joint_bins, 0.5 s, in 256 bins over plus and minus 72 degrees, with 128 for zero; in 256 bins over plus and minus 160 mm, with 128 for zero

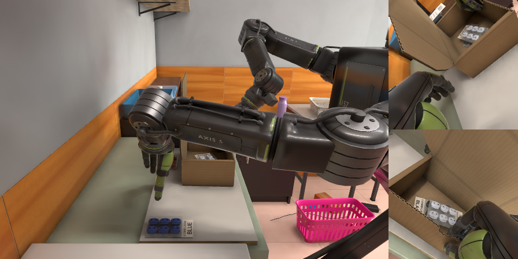R joints 113 21 -118 122 -120 71 -71, 434 -38 67, 0 -1 -100, 100 0 0, 0, tips 16 39 124, 21 52 125, 5 52 125, -12 52 122, -28 51 109. L joints 81 27 -71 49 107 -79 -75, 616 161 68, 11 0 -99, 2 100 0, 83, tips 15 2 124, 21 -96 125, 4 -96 126, -13 -96 122, -27 -93 108. Torso joints 374. Base. Camera 548 682 384, -1 -94 -34, -100 1 1

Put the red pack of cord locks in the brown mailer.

130 135 125 134 124 121 121 1 128 128 128 128 126 127 128 128 128 128 128 128 129 128 128 128 124 128 129 126 130 132 218 128 128 128 128 128 128 128 128 128 128 128 128 128 128 128 129 128 128 128
